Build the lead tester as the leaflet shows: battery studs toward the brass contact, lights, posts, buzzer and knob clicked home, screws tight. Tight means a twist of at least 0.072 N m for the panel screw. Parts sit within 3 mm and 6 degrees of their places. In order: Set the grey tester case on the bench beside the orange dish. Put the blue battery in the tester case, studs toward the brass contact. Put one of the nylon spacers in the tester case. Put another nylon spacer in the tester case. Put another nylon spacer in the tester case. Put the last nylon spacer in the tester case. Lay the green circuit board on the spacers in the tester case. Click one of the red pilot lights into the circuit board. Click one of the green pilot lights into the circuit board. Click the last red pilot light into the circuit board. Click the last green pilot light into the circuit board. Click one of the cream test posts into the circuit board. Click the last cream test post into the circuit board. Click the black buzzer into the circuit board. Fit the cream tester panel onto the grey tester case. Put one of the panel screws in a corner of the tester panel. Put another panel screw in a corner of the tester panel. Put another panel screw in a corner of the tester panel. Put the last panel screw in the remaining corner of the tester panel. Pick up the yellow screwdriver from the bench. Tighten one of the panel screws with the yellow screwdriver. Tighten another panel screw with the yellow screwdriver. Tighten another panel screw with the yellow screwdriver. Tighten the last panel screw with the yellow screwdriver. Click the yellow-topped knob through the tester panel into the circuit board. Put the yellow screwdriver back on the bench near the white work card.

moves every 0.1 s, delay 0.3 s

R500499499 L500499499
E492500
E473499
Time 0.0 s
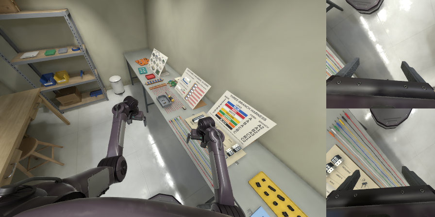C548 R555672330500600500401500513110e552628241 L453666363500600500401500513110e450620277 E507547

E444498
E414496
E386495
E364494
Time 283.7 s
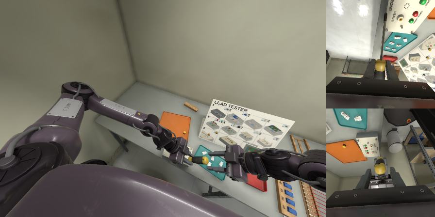C551 R548630281438575523465500406049e627557201 L535648285567570476534500594027e421572321 E520550

R484517504
R488512503
R492507501
R496503500
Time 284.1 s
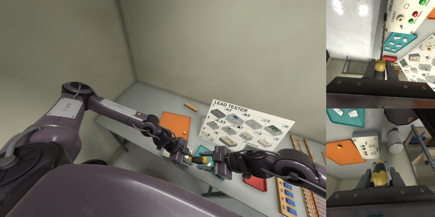C551 R541639283438575523466500406049e628561211 L535649285567570476534500594027e421572321 E520550

hold
hold
R500499499500500500460
R500499499500500500460
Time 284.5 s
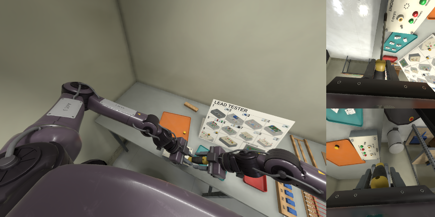C551 R538642284438575523465500406049e628564216 L535648285567570476534500594027e421572321 E520550

R500499500500500500460
hold
R499500499500500500463
hold
hold
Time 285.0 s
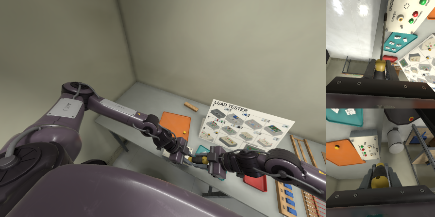C551 R538642284438575523465500406033e628564215 L535648285567570476534500594027e421572321 E520550

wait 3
L499499500500500499516
hold
L499499500500500500500
hold
R499499500
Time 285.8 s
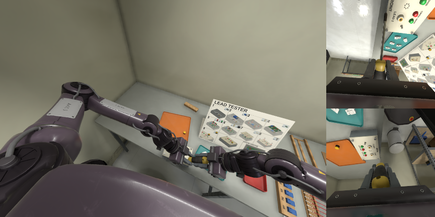C551 R538642284438575523465500406033e628564215 L535649285567570476535500594027e421572321 E520550

hold
hold
hold
hold
hold
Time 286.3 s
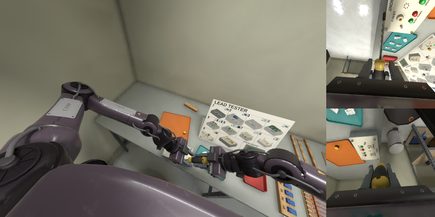C551 R538642284438575523465500406033e628564216 L535648285567570475535500594043e421572321 E520550

L500500498
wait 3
L496497500
L492493502
L486487504
L478483506
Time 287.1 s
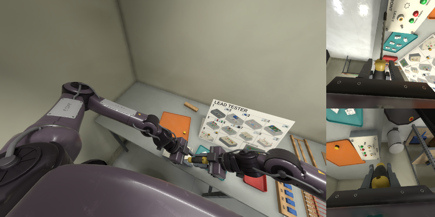C551 R538642284438575523465500406033e628564216 L536649285567570475534500594043e421572321 E520550

L467489510501500504500
L457498513502499508500
R500498499499500497500 L453507514503498510500e471485484
R500498499498500494500 L452513514503499511500e476486485
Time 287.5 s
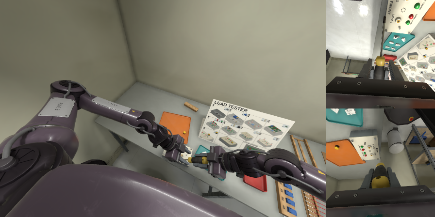C551 R538642284438575523465500406033e628564215 L530643287567570476534500594043e413568318 E520550

R501497498496500488500 L451515515503499512500e478489484
R503495498493500483500 L451515515504498512500e478492482
R504493497491500477500e490490559 L450516514504498512500e480493481
R505492497489500471500e479484579 L450515515504499512500e483495483
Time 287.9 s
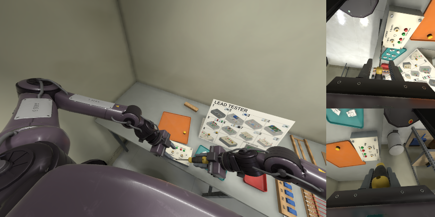C551 R539642284444580521465500406033e628564220 L507646295555581480532501595043e398560309 E520550

R505491499489499469500e463481589 L451515515503499512500e484495484
R504491501490498470500e453474583 L452515514503498511500e487496484
R501492503495487480500e461463555 L452514514504498511500
R497493504499474492500e475461526 L451513513504498512500
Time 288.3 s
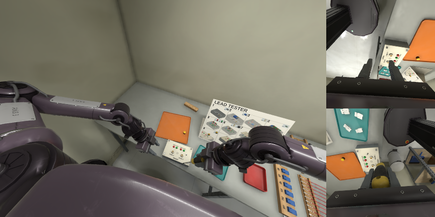C551 R540639283471595510465499406033e623560241 L488652301542590486530501595043e391558302 E520550

R495495505500468499500e482461512 L452513512503498512500
R495497507500466501500e484467508 L453513513504499512500
R494498510500466500500e485481509 L453513514504499512500
R492499511500467500500e487491509 L454512514503498512500
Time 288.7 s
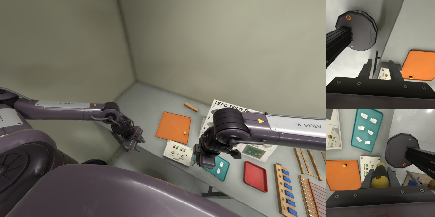C552 R541636284500600500486500401033e609546265 L467659307527596492527501596043e386557293 E520550

R491499511500467500500e489493508 L460511512503498510500
R491499510501467501500e488494507 L468508508503499508500
R492499509501467500500 L478505504502499506500
R492499509501466500500 L488502502
